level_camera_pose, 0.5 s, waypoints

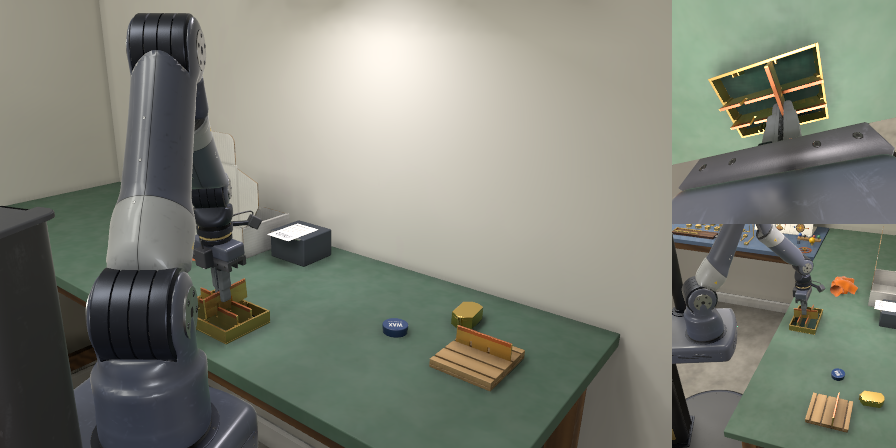R -226 522 1098, 4 100 6, 77 1 -64, 3. Base. Camera 1412, 0 32 95, 100 0 0
R444631525504600506577501436003 B500500500

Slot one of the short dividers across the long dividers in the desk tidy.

R443632524504600506577501436001
